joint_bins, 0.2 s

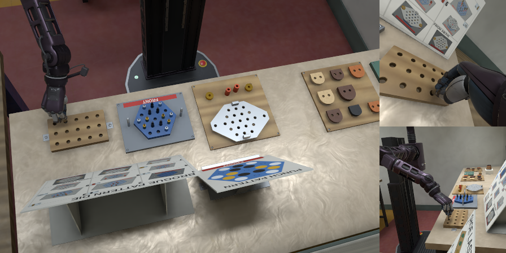R joints 53 98 -86 104 38 -29 69, 387 -507 852, 8 -4 -100, 91 -41 8, 0, tips 13 32 103, 20 42 104, 5 48 105, -8 34 51, -17 33 47. Torso joints 645. Base. Camera 964 -362 1908, -38 20 -90, 29 95 9

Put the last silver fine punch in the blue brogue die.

128 136 145 138 155 118 100 0 128 128 128 128 128 128 128 128 128 128 128 128 128 128 128 128 128 128 128
